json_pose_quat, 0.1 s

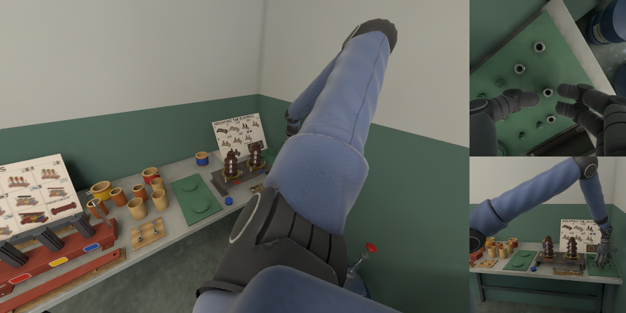R 97 -1038 32, 0 0 -100, -25 97 0, 24, tips 0 -24 158, 15 22 160, -15 22 160. Base. Head -68 32. Camera 84 -93 641, 32 -78 -53, -93 -38 0
{"arm": {"position": [0.097, -1.038, 0.032], "rotation": [0.002, -0.128, 0.992, 0.000], "gripper": 0.024, "thumb": [0.000, -0.024, 0.158], "index": [0.015, 0.022, 0.160], "middle": [-0.015, 0.022, 0.160]}, "base": [0.000, 0.000, 0.000], "head": [-1.182, 0.557]}

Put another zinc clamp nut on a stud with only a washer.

{"arm": {"position": [0.099, -1.037, 0.027], "rotation": [0.002, -0.150, 0.989, 0.001], "thumb": [0.000, -0.024, 0.159]}, "head": [-1.180, 0.558]}
